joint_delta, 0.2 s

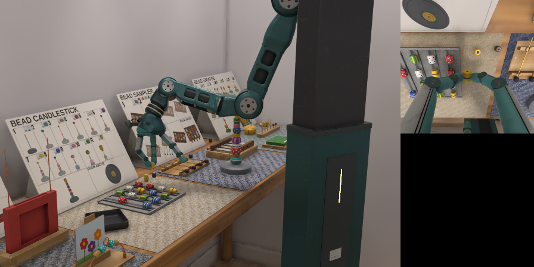R joints -50 13 93 26 -77 143, 307 350 84, -5 -2 -100, -2 -100 3, 83, tips 0 -17 152, 14 8 153, -100 58 134. Torso joints 769. Base. Camera -1164 1096 560, 82 -52 -23, -53 -85 1

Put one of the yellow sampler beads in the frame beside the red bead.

R570473538528456445486t500503499i496497499m500500500 B500500500
